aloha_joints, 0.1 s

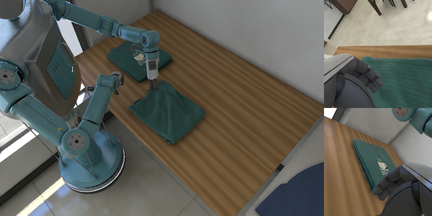R joints 52 30 -75 114 60 -53 -7, 335 30 950, 0 13 -99, 12 98 13, 42, tips 15 19 124, 21 75 125, 4 75 125. L joints 53 14 -47 76 62 -81 -40, 504 52 952, -1 13 -99, -15 98 13, 41, tips 15 -19 124, 21 -75 125, 4 -75 125. Torso joints 392. Base. Camera 612 -790 1888, -5 59 -80, 100 1 -6
[0.927, 0.252, -0.818, 1.335, 1.083, -1.411, -0.703, 0.43, 0.015, -0.019, 0.124, 0.021, -0.075, 0.125, 0.004, -0.075, 0.125, 0.902, 0.522, -1.309, 1.997, 1.043, -0.923, -0.125, 0.43, 0.015, 0.019, 0.124, 0.021, 0.075, 0.125, 0.004, 0.075, 0.125, 0.392, 0.000, 0.000, 0.000]

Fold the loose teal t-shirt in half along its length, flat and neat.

[0.911, 0.267, -0.805, 1.341, 1.069, -1.389, -0.671, 0.43, 0.015, -0.019, 0.124, 0.021, -0.075, 0.125, 0.004, -0.075, 0.125, 0.862, 0.522, -1.289, 2.021, 0.911, -0.946, 0.020, 0.44, 0.015, 0.019, 0.124, 0.021, 0.075, 0.125, 0.004, 0.075, 0.125, 0.392, 0.000, 0.000, 0.000]
